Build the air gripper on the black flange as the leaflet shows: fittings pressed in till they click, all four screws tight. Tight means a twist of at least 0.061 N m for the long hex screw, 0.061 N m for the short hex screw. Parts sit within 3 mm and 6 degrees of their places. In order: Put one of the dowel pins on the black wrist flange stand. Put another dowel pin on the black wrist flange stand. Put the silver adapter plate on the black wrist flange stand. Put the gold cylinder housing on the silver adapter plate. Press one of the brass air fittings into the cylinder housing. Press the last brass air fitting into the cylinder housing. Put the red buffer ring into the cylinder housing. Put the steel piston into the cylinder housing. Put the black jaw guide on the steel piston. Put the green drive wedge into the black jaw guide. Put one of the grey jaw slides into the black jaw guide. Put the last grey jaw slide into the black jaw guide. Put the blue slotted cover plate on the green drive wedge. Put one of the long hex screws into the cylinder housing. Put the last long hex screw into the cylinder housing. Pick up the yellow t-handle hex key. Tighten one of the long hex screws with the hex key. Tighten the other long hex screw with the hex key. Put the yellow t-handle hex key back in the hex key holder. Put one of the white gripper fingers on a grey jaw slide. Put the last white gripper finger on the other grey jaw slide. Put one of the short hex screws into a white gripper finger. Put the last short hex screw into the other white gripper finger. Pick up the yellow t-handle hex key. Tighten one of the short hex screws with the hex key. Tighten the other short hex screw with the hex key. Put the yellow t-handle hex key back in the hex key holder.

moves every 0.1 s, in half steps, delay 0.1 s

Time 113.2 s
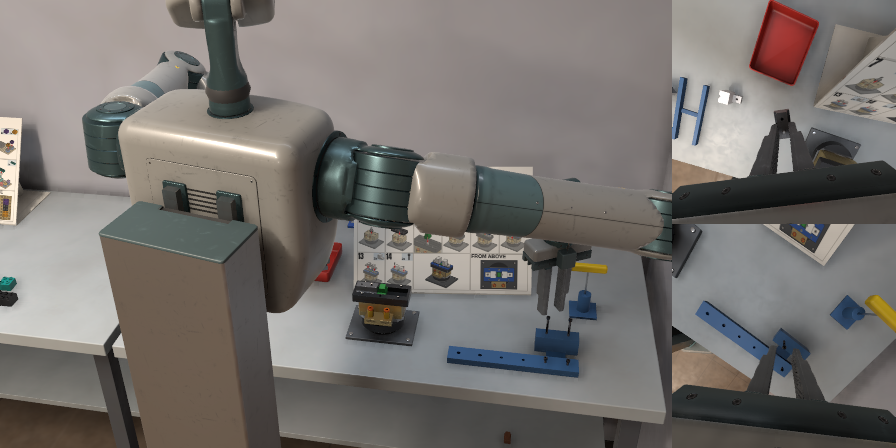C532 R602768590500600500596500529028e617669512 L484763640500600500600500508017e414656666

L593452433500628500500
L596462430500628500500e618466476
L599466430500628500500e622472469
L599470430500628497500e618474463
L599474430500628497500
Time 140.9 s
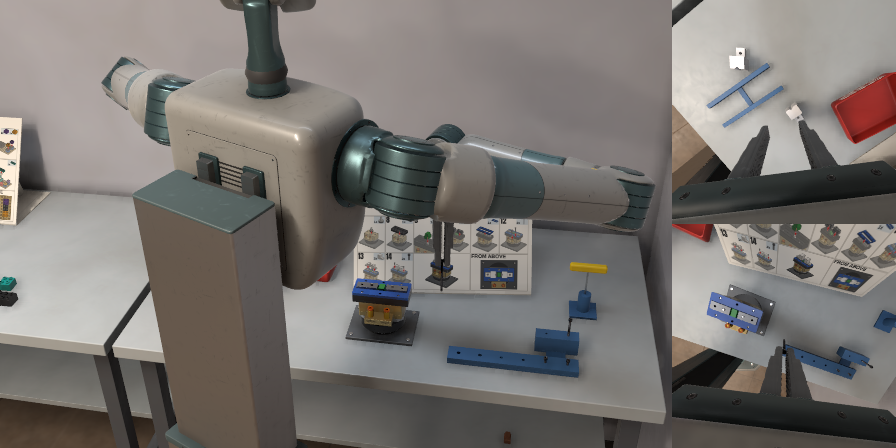C532 R537741605501600500600499493007e611681559 L436775644501600500564500577052e372667678

R355470528500524503500e416486645 L354532520500522500500
R361490525500522500500e412490634 L356530518502522501500
R387514520500520500500 L372526516502520501500
R426536510500516500500 L397520511502514501500
R463540504502512501500 L431512507500510500500
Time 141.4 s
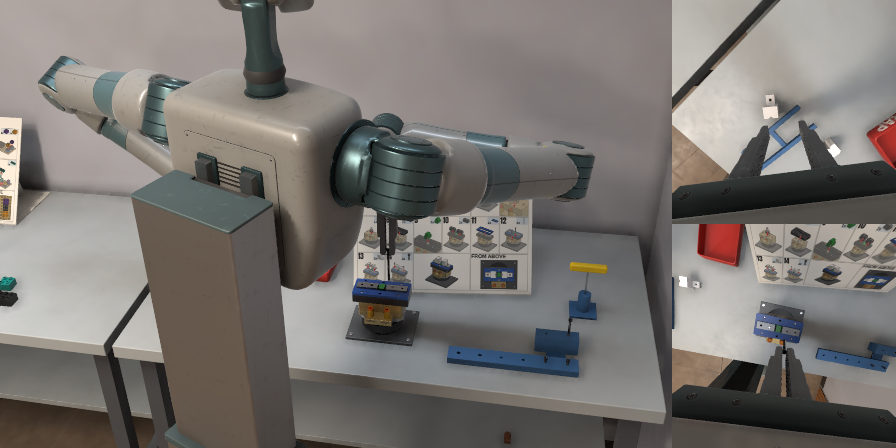C532 R515741609501600499598499481007e595682583 L412780647500600500573500568052e348659662

R488530499 L463504501
L484500500
hold
L498500499
hold
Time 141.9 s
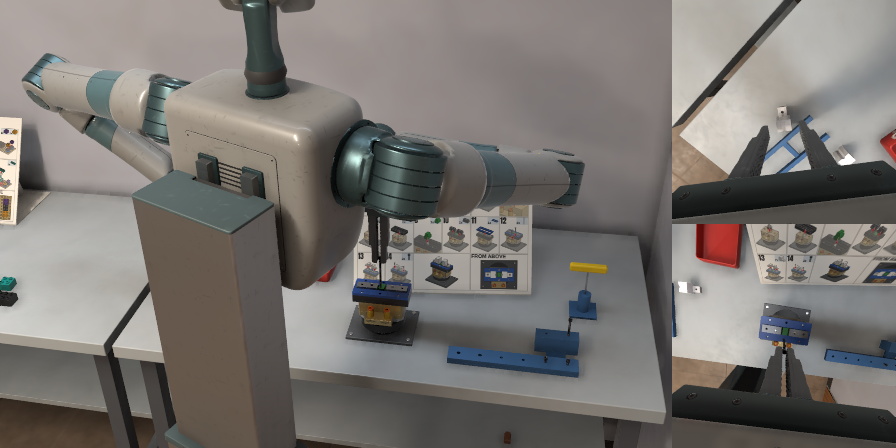C532 R514745610500600500597500478007e593685582 L407781648500600500575500566052e345657659

hold
hold
hold
R504498495 L504498495
R505498494 L505498497
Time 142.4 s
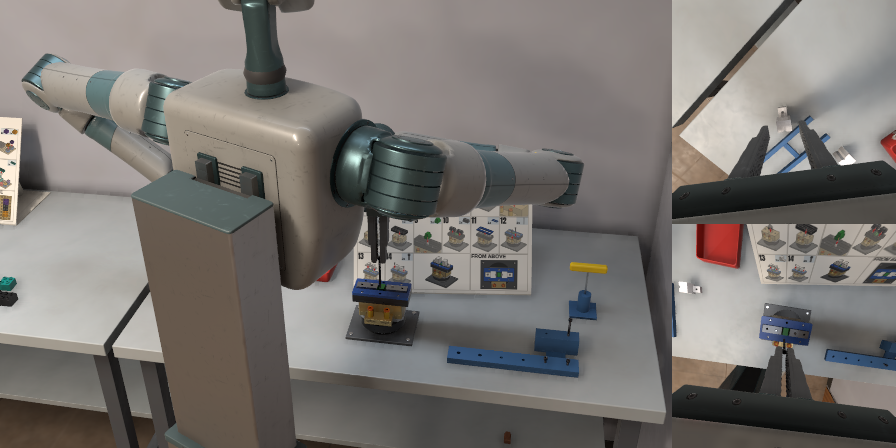C532 R514745610500600500597500478007e594685582 L407781648500600500575500566052e345657659

L504498495
hold
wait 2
R500508497
R498516499
R498522499
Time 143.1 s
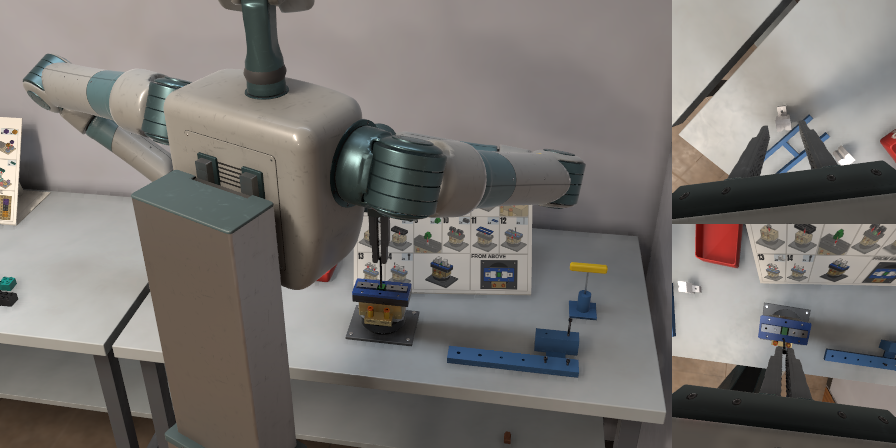C532 R514746609500600500597500478007e594686582 L407781648500600500575500566052e345657659

R498518499
R500512497
hold
hold
hold
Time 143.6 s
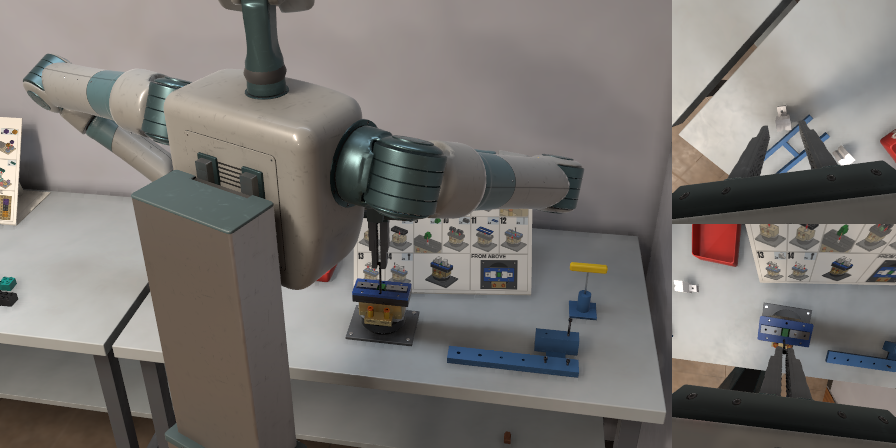C532 R514749610500600500597500478007e593687581 L407781648500600500575500566052e345657659

hold
R500516497
R500532497
R501548496
R502562494
R502568494
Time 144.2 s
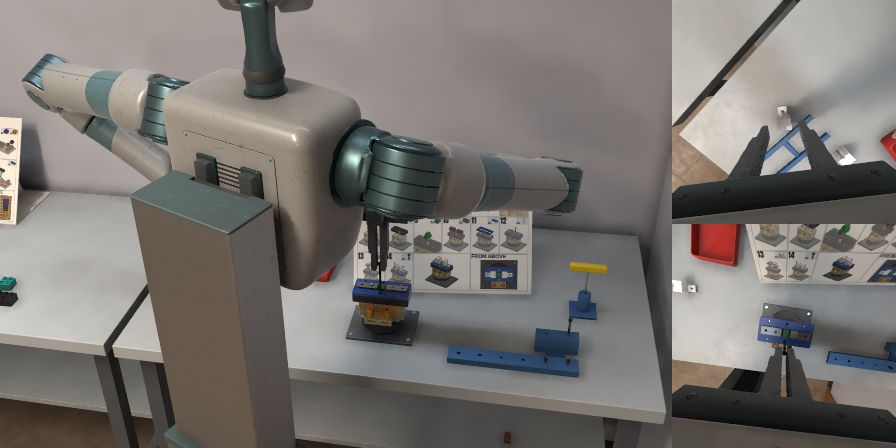C532 R513752610500600501597500478007e593690580 L407781647500600500575500566052e346657659

R504570495 L503498500
R502570497
R502566494
R501562493
R502566491
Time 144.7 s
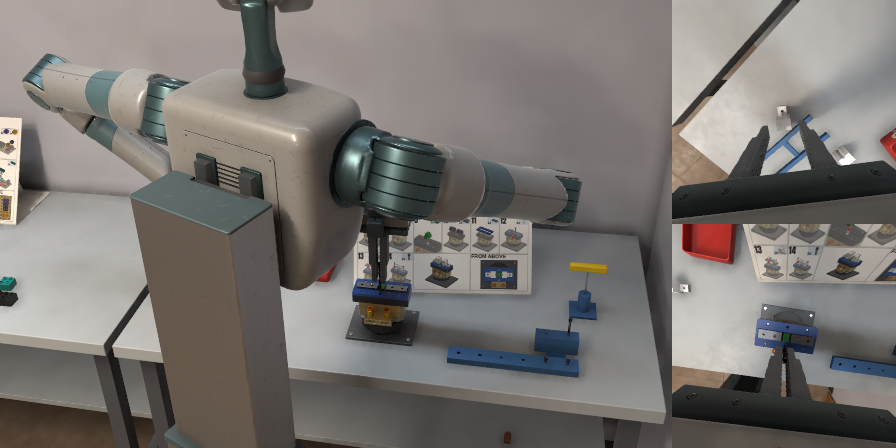C532 R513757610501600503598500478007e592693578 L407781647501600500575500566052e346657660

R503500502500500500500
hold
R506500502
hold
hold
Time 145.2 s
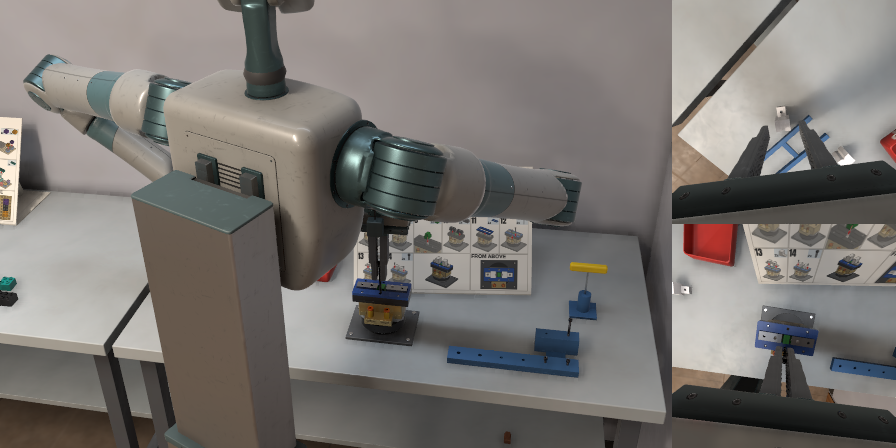C532 R514757611500600502597500478007e593693579 L408781648500600499575500566052e345657659

hold
R499500492
R500498490497500500500
R501498488
R500498487497500500500
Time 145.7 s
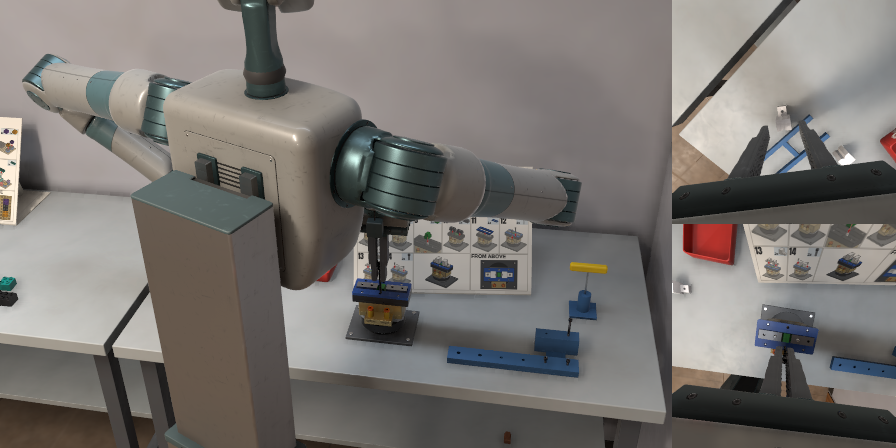C532 R514757610500600502597500478007e592693578 L407781648500600500575500566052e345657659

R499498489497500500500
R497498490
hold
hold
hold
R501500498
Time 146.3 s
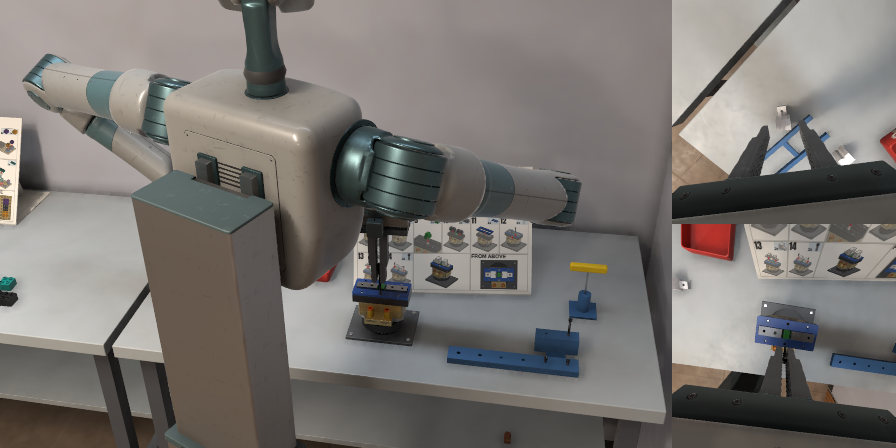C532 R513757609500600500597500478007e592693578 L408781648500600500575500566052e345657659

R501502498
R501504498
hold
R500506497
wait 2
R499502494
R499496492
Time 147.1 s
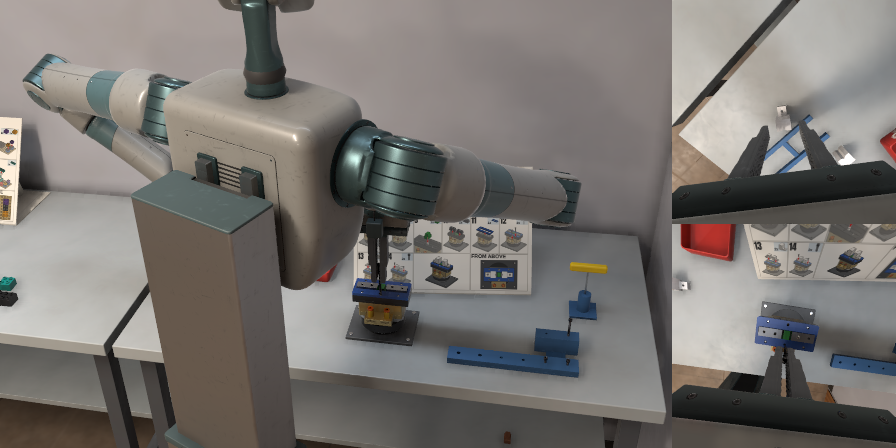C532 R513757609500600500597500478007e592694578 L407781648500600500575500566052e345657659

R499492492
R499486492
hold
R500490497
hold
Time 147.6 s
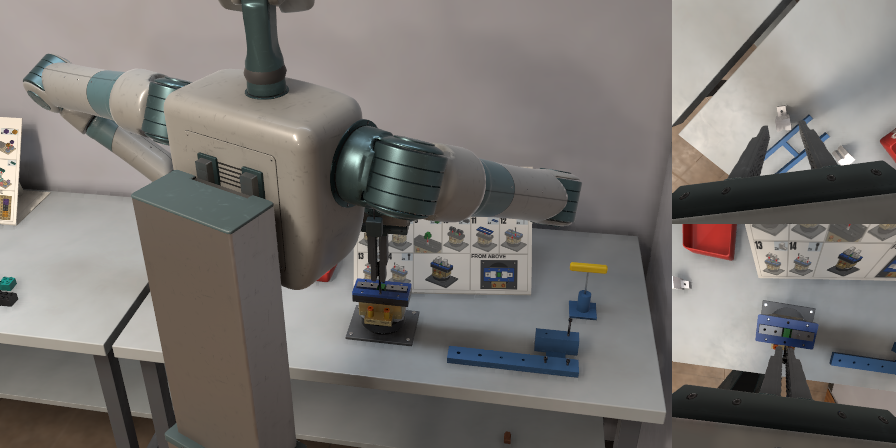C532 R513756608500600500597500478007e592693579 L408781648500600500575500566052e345657659

hold
hold
R502500501504500501500
R500500503510500503500
R501500506513500503500
R501500506515500504500
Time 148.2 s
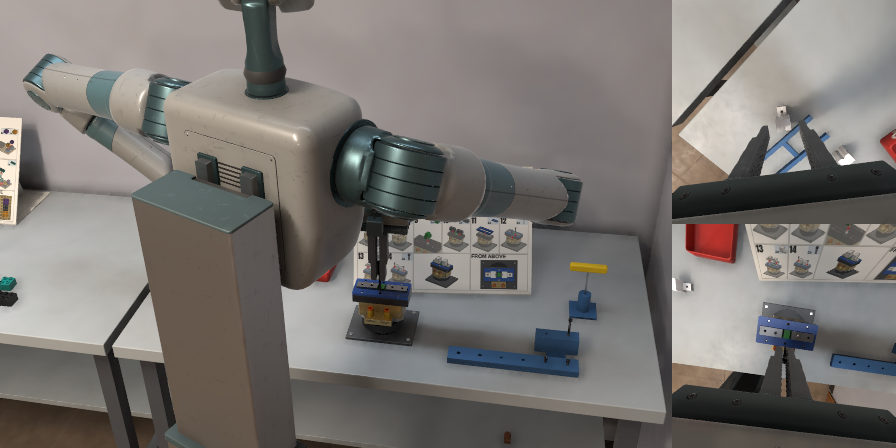C532 R513756609499600504597502478007e593693577 L408781648500600500575500566052e345657659

R502502504
R502504501
R501504498
R500504497
R500506497
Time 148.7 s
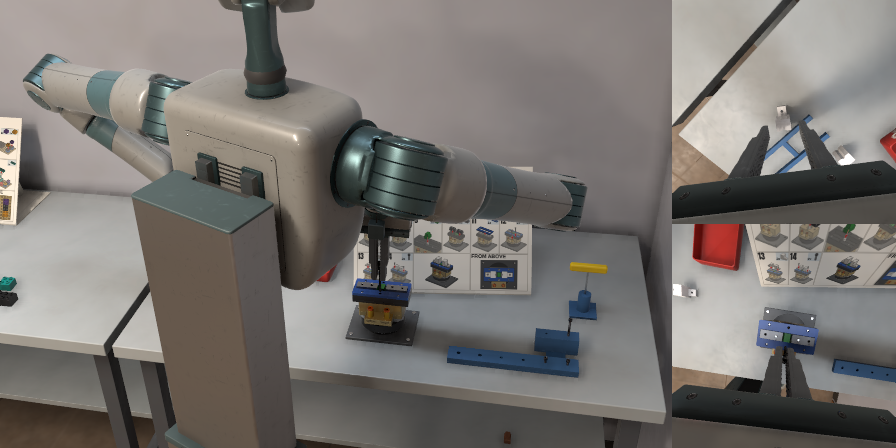C532 R513756610498600508597504478007e594694576 L408781648500600500575500566052e345657659

R500506497
R501506496
R502506497
hold
hold
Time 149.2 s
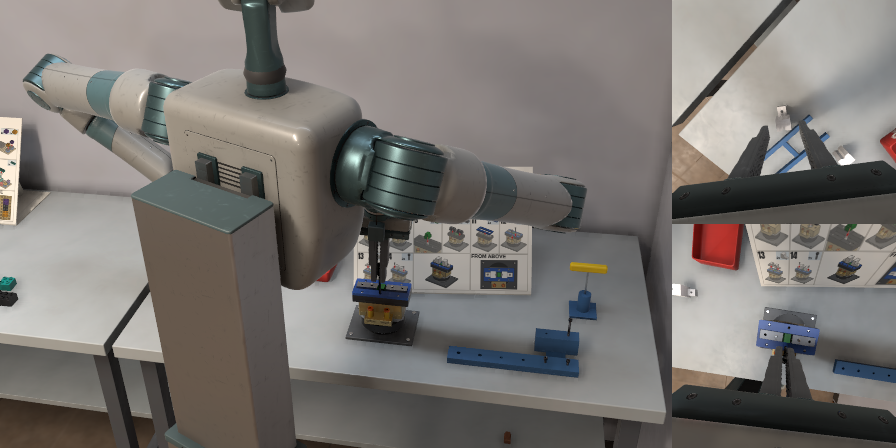C532 R513757610498600508597504478007e594695575 L407781648500600500575500566052e345657659

R502500497
R501496496
hold
hold
R500498497
R500502497
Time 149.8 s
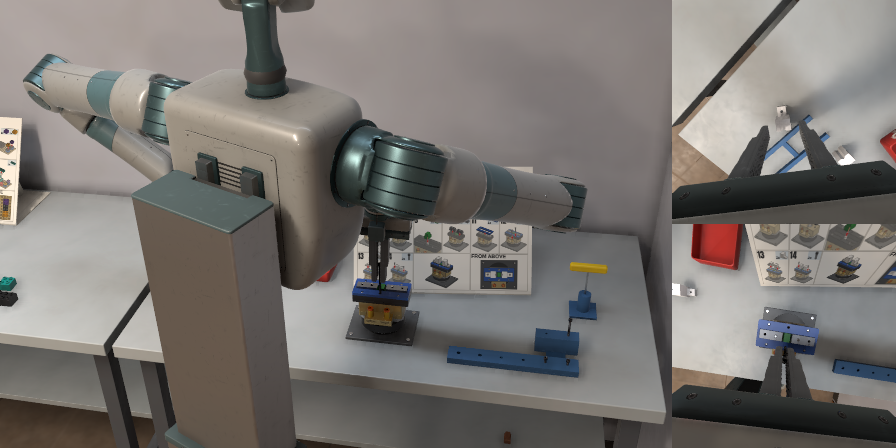C532 R513757610498600508597504478007e594695575 L408781648500600500575500566052e345657659

R500504497
R502506497
hold
hold
R500500497
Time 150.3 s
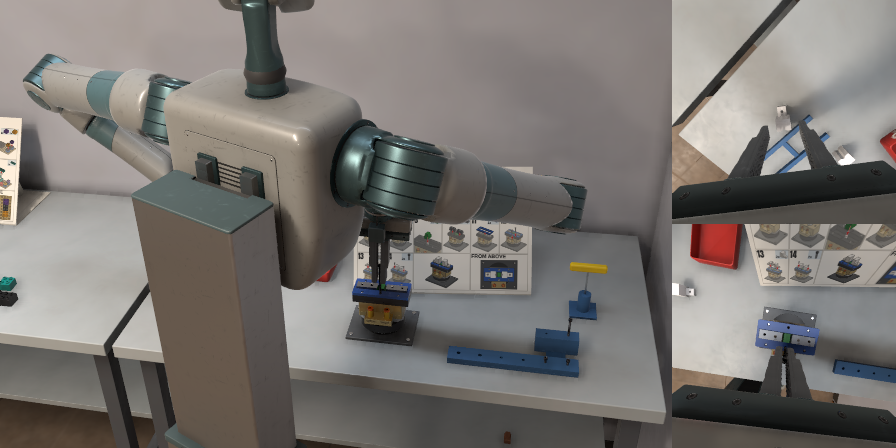C532 R513758610498600508597504478007e594695575 L408781648500600500575500566052e345657659

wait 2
R500498497
hold
R501500496
R501504496
R500508497
R501508498
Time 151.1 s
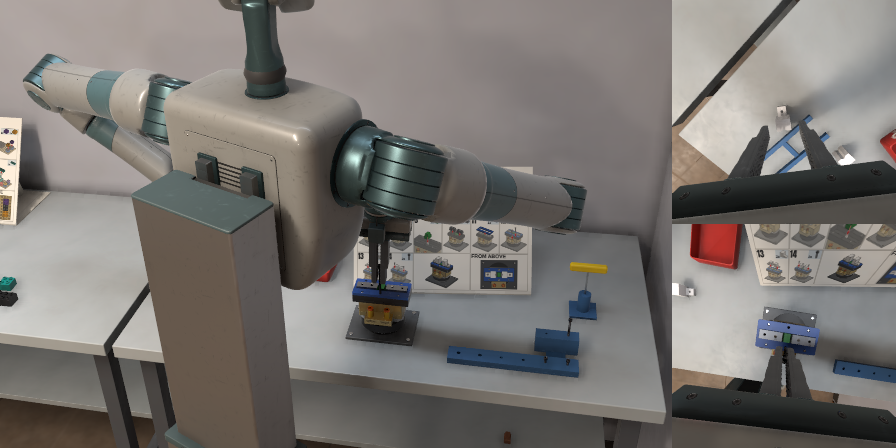C532 R513759610498600508597504478007e594696575 L408781648500600500575500566052e345657659

hold
R500502497
hold
hold
hold
R500504497
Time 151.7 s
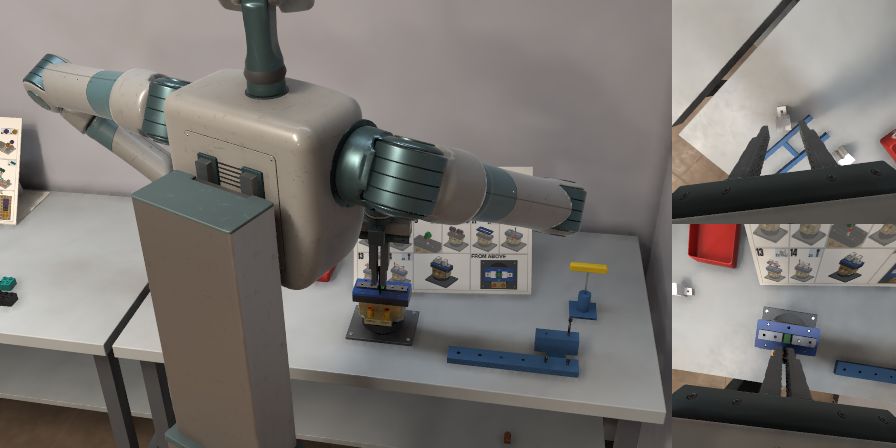C532 R513760610498600508597504478007e594696574 L408781648500600500575500566052e345657659

R501512498e501500498
R502516497e501502496
R502518497e501502496
R500514497
R500512497
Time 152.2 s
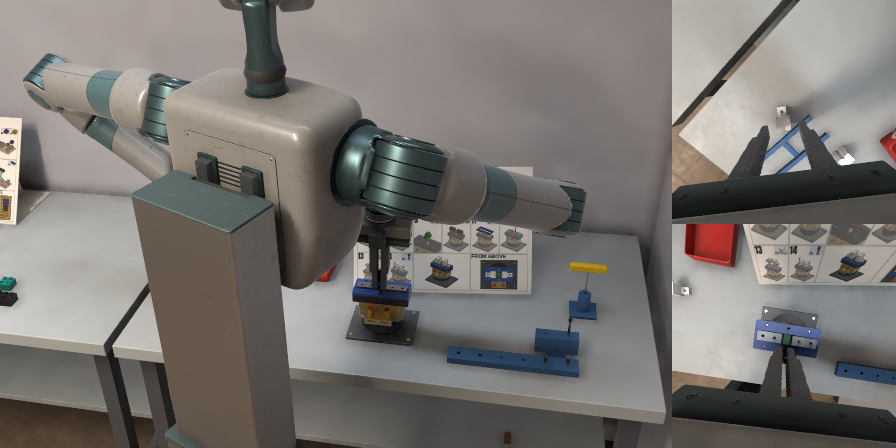C532 R513763610498600508597504478007e594697574 L408781648500600500575500566052e345657659

R500508497
R500506497
R500504497
hold
hold
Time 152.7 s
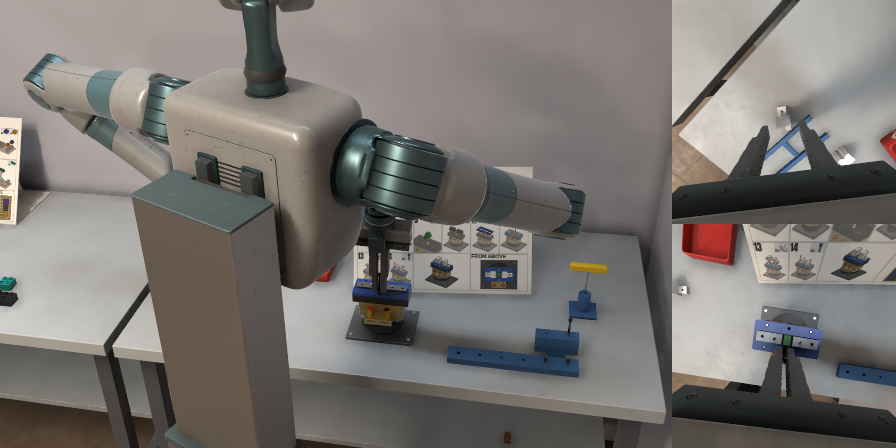C532 R513764610498600508597504478007e594697573 L408781648500600500575500566052e346657659

hold
R501504498
R501508498
R501512496
R501510496
R500508497
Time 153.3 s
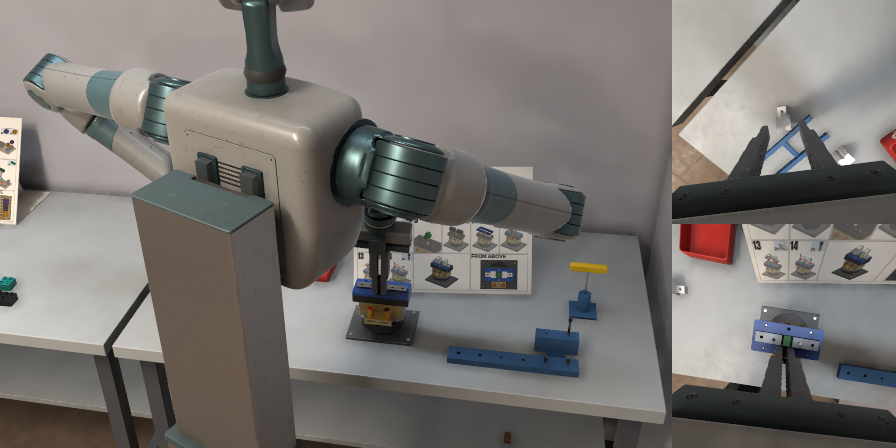C532 R513766610498600508597504478007e593698573 L408781648500600500575500566052e346657659

hold
hold
hold
hold
R501498496502500501514
R501498496502500501513
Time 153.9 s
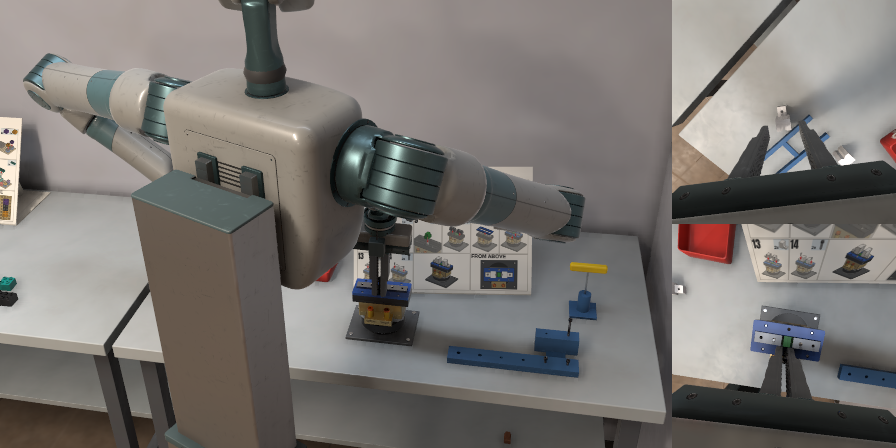C532 R513766610498600508597504478009e593699573 L408781648500600500575500566052e346657659

hold
hold
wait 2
R500486497497500498500
R501476496494500498500
R501466496488500496500
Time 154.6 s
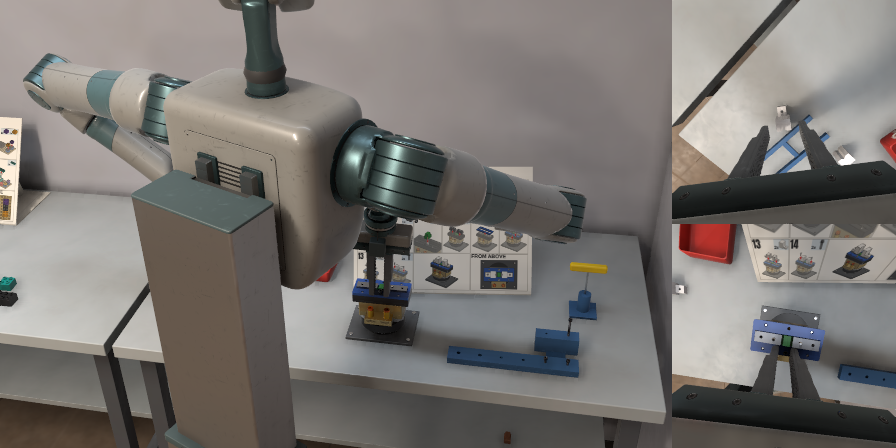C532 R513766610498600508597504478020e593698573 L408781648500600500575500566052e345657659

R506462492485500496500
R533462488487500497500
R565466482
R599480478
R621494473498500499508
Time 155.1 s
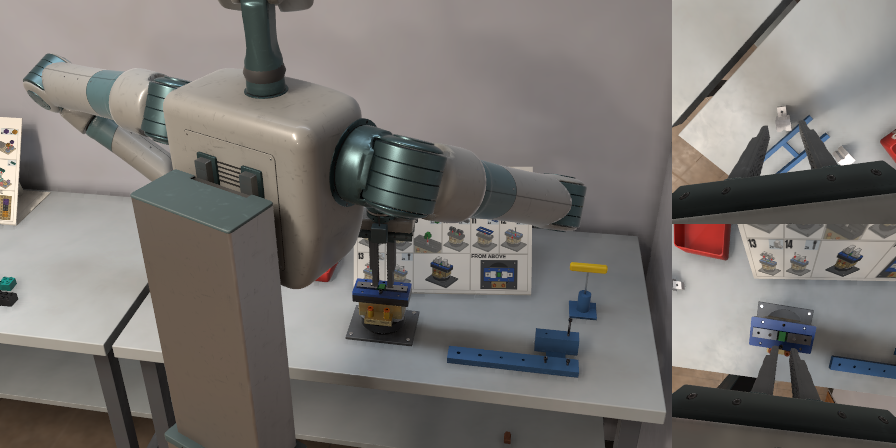C532 R519759608500600501597500478020e598692572 L407781648500600500575500566052e346657659

R633506470e583458398
R638510471e580458390
R638512471e574456387
R638514471500500500500e565458386
R638514471e556458387
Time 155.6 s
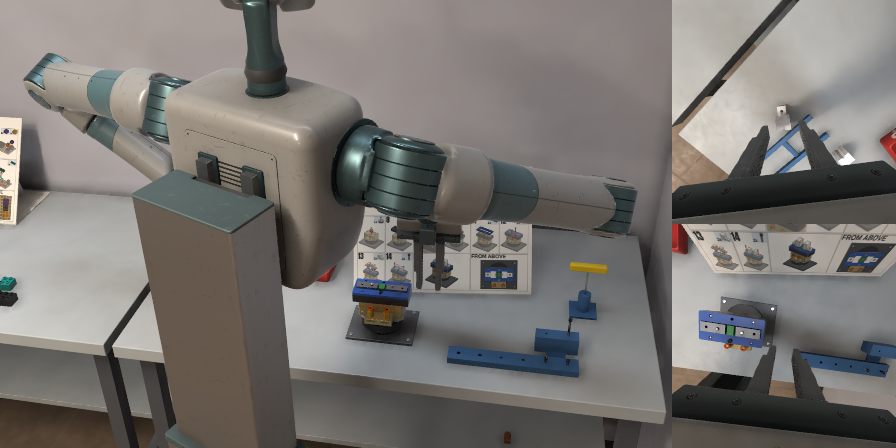C532 R545760603500600500597500478028e614684550 L408781648500600500575500566052e345657659

R639514469e548460388
R639514469e540460394
R639514469
R640514471
R640512471
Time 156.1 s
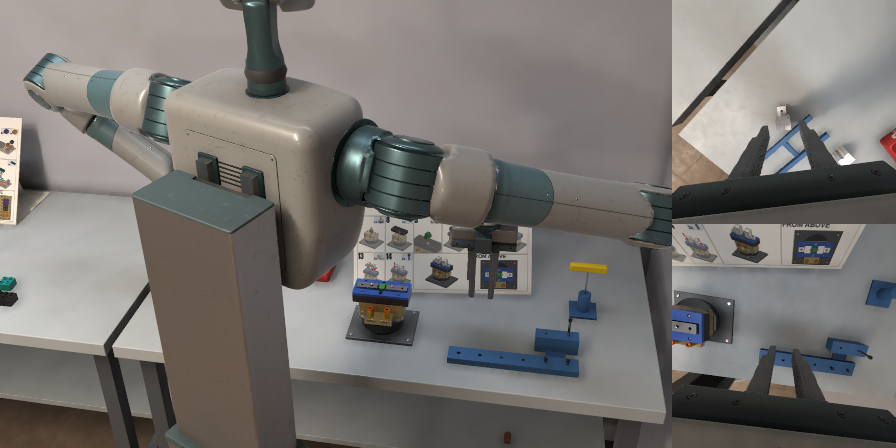C532 R572764598500600500598500478028e622676529 L408781648500600500575500566052e345657659

R640512471
R639512472
R638514471
R631512473e507476449
R608510476
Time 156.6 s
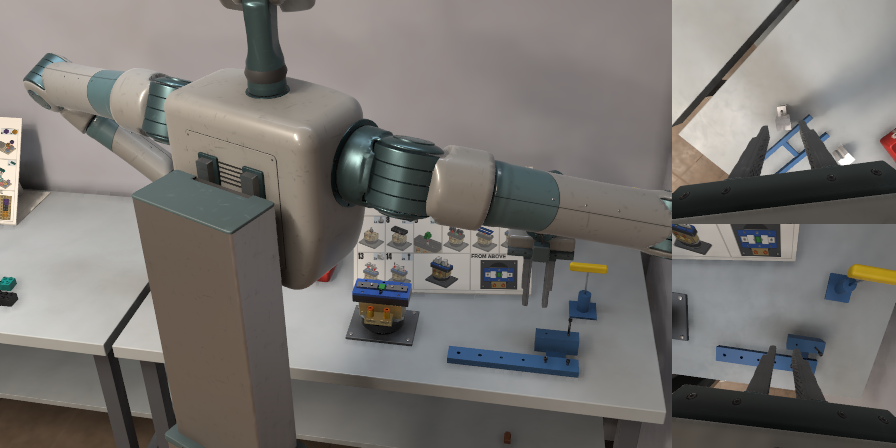C532 R599766593500600500598500478028e624672515 L408781648500600500575500566052e345657659

R580506482
R548502487
R523500493
hold
hold
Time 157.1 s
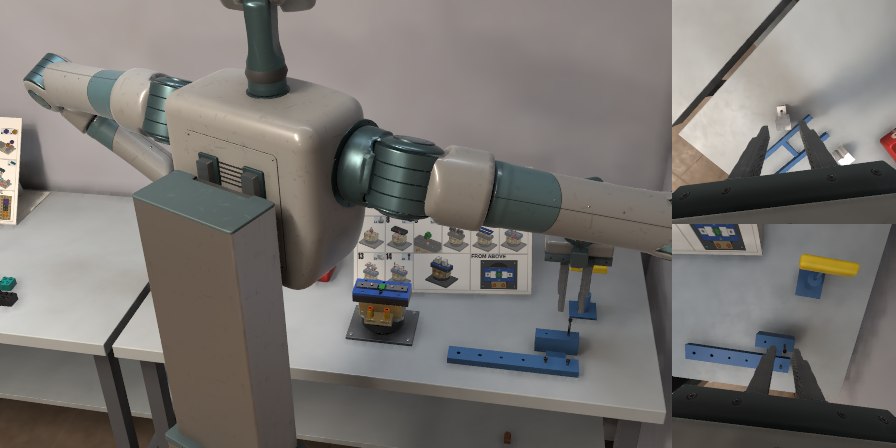C532 R613768590500600500597500478028e624670511 L408781648500600500575500566052e345657659

hold
hold
hold
R498500499
R497500500
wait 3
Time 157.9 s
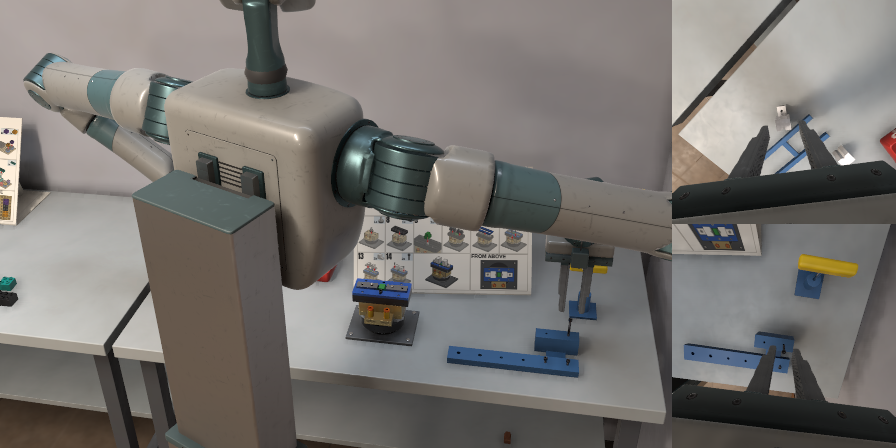C532 R612768590500600500597500478028e624670511 L408781648500600500575500566052e345657659

R500510497
R498522496
R498534496
R500536497
R500526497
hold
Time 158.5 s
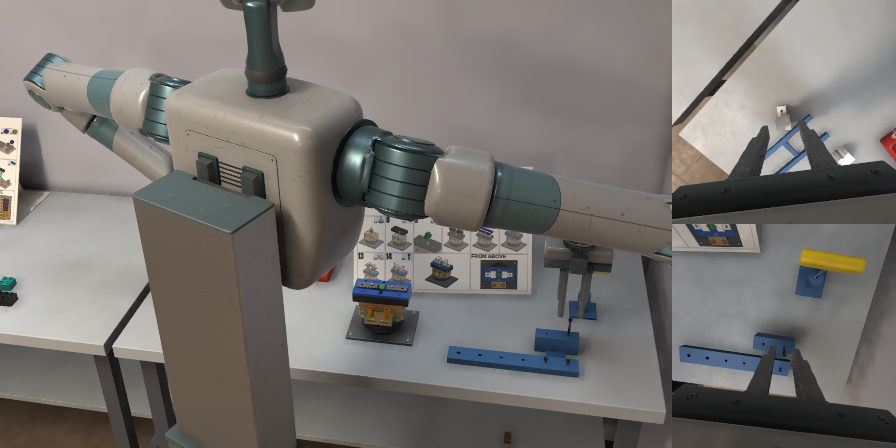C532 R612773590500600500597500478028e624673512 L408781648500600500575500566052e345657659

R500504497
R500500497500500500472
hold
hold
hold
